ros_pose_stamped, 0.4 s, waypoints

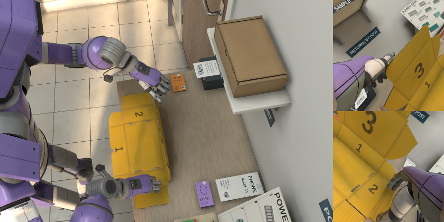R 349 -181 43, 6 2 -100, 99 16 6, 67, tips 16 7 124, 21 87 125, 4 89 125, -13 87 122. L 440 106 201, 12 -6 -99, -90 41 -13, 0, tips 65 -96 80, 22 -66 96, 5 -68 103, -13 -64 97. Base. Camera 392 -522 1214, 7 47 -88, 98 -18 -2
right_pose: {position: {x: 0.3492, y: -0.1813, z: 0.0429}, orientation: {x: 0.649, y: 0.761, z: 0.027, w: 0.017}}
right_gripper: {position: 0.0666}
right_thumb: {thumb_x: 0.0159, thumb_y: 0.0065, thumb_z: 0.1245}
right_index: {index_x: 0.0209, index_y: 0.0869, index_z: 0.1253}
right_middle: {middle_x: 0.0040, middle_y: 0.0893, middle_z: 0.1253}
right_ring: {ring_x: -0.0125, ring_y: 0.0875, ring_z: 0.1218}
left_pose: {position: {x: 0.4400, y: 0.1056, z: 0.2009}, orientation: {x: -0.541, y: 0.839, z: -0.058, w: 0.033}}
left_gripper: {position: 0.0000}
left_thumb: {thumb_x: 0.0647, thumb_y: -0.0960, thumb_z: 0.0796}
left_index: {index_x: 0.0223, index_y: -0.0661, index_z: 0.0964}
left_middle: {middle_x: 0.0050, middle_y: -0.0685, middle_z: 0.1027}
left_ring: {ring_x: -0.0125, ring_y: -0.0638, ring_z: 0.0974}
base: {forward: 0.0000, left: 0.0000, turn_left: 0.000}

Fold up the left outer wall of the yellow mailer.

right_pose: {position: {x: 0.2971, y: -0.1389, z: 0.0446}, orientation: {x: 0.538, y: 0.838, z: 0.077, w: 0.047}}
right_gripper: {position: 0.0661}
right_thumb: {thumb_x: 0.0156, thumb_y: 0.0066, thumb_z: 0.1245}
right_index: {index_x: 0.0209, index_y: 0.0868, index_z: 0.1253}
right_middle: {middle_x: 0.0040, middle_y: 0.0873, middle_z: 0.1253}
right_ring: {ring_x: -0.0125, ring_y: 0.0877, ring_z: 0.1218}
left_pose: {position: {x: 0.4384, y: 0.1897, z: 0.1784}, orientation: {x: -0.419, y: 0.897, z: -0.130, w: 0.058}}
left_thumb: {thumb_x: 0.0646, thumb_y: -0.0951, thumb_z: 0.0796}
left_middle: {middle_x: 0.0053, middle_y: -0.0688, middle_z: 0.1035}
left_ring: {ring_x: -0.0125, ring_y: -0.0632, ring_z: 0.0970}
base: {forward: 0.0002, left: 0.0000, turn_left: 0.000}
